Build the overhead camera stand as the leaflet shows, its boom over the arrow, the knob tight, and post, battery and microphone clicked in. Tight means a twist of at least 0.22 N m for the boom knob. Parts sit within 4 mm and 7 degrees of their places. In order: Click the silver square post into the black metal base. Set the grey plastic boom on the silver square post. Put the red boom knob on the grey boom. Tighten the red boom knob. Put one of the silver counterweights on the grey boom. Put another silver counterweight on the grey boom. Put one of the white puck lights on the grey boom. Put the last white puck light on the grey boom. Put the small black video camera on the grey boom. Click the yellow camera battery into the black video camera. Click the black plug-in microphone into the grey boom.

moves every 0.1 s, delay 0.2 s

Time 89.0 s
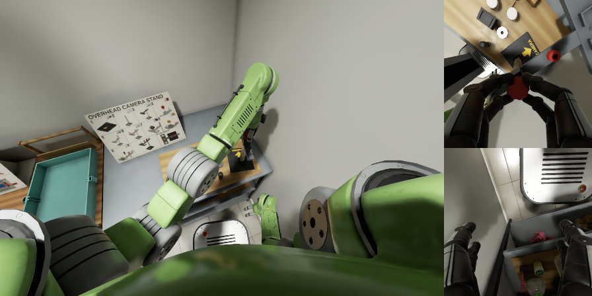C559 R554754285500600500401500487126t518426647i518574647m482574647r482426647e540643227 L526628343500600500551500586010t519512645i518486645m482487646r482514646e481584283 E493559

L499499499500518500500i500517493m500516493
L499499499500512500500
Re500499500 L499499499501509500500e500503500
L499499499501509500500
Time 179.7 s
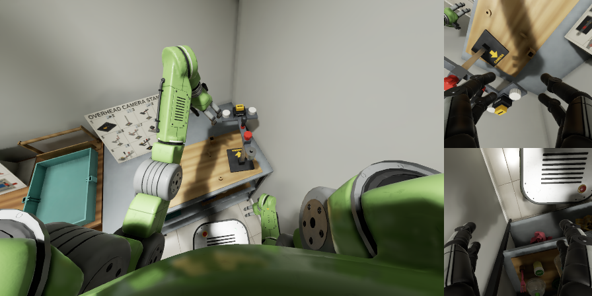C559 R554754285500600500401500487126t518426647i518574647m482574647r482426647e540643227 L483615359520596521421503561069t519543647i518457647m482457646r482543646e457595282 E493559

done
